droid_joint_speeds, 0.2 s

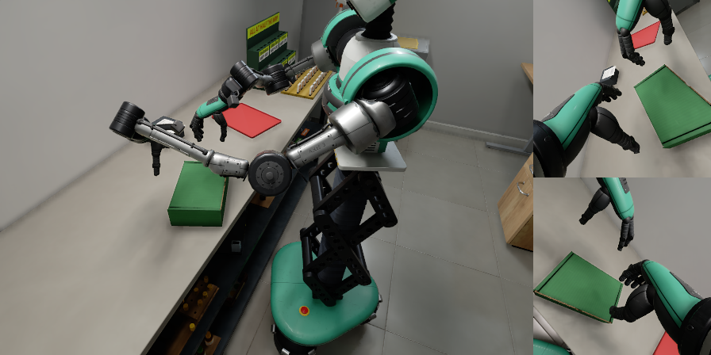R joints 55 15 -62 110 22 -105 65, 446 28 1086, 1 -3 -100, 100 -1 1, 54, tips 15 12 124, 21 82 126, 4 80 125, -13 81 122, -27 83 110. L joints 56 18 -24 62 72 -94 -67, 571 129 1075, 4 -9 -100, -5 100 -9, 96, tips 15 12 123, 21 -105 124, 4 -106 126, -13 -107 122, -28 -104 102. Torso joints 390. Base. Camera 261 836 1594, 1 -77 -63, -100 -3 3

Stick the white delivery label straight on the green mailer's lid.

[-0.17, 0.63, -0.13, 0.26, -0.53, 0.35, 0.17, 0.65, 0.000, 0.028, 0.000, 0.000, -0.030, 0.000, 0.000, -0.032, 0.000, 0.000, -0.033, 0.000, 0.000, -0.023, -0.002, -0.66, 0.45, 0.05, 0.84, -0.12, 0.12, 0.08, 0.00, 0.000, 0.000, 0.000, 0.000, 0.000, 0.000, 0.000, 0.000, 0.000, 0.000, 0.000, 0.000, 0.000, 0.000, 0.000, 0.004, 0.000, 0.000, 0.00]
